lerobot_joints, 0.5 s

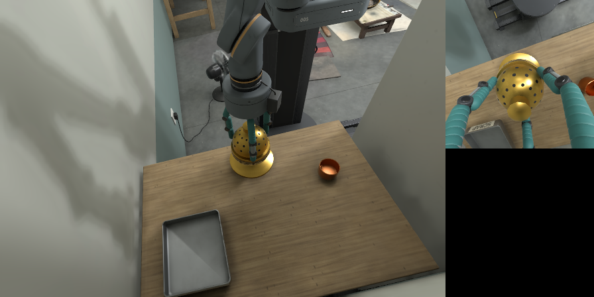R joints 33 -4 36 113 -10 35 -66, 492 -260 94, 0 -1 -100, -47 89 0, 94. Torso joints 764. Base. Camera 870 -307 597, -59 -5 -81, 11 98 -14
{"j1.pos": 33.4, "j2.pos": -3.6, "j3.pos": 36.3, "j4.pos": 113.1, "j5.pos": -9.6, "j6.pos": 35.4, "j7.pos": -66.1, "grip.pos": 74, "t1.pos": 764.4, "forward.pos": 0.0, "left.pos": 0.0, "turn_left.pos": 0.0}

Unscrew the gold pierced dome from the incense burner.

{"j1.pos": 41.5, "j2.pos": -15.0, "j3.pos": 36.7, "j4.pos": 112.1, "j5.pos": -9.5, "j6.pos": 36.5, "j7.pos": -124.8, "grip.pos": 66, "t1.pos": 764.4, "forward.pos": 0.0, "left.pos": 0.0, "turn_left.pos": 0.0}
